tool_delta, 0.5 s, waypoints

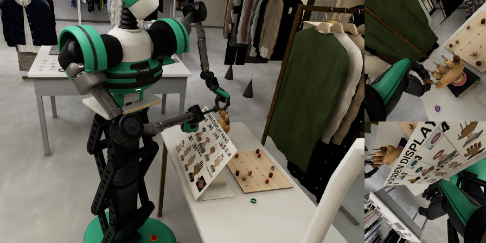R 96 677 1274, -32 12 94, 29 96 -2, 28, tips 15 25 124, 21 69 125, 4 68 125, -12 69 122, -28 71 109. L 297 732 1523, 2 100 4, -99 2 -10, 11, tips 15 -32 124, 23 -57 125, 7 -59 125, -10 -43 56, -22 -42 51. Base. Camera 937, 5 48 88, 100 -10 0

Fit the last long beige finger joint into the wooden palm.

R500500500500500500501t500500500m500500500r500500500l500500500 L500500508500500500489t500490497i499504499m500506497r500500500l500500500 B500500500
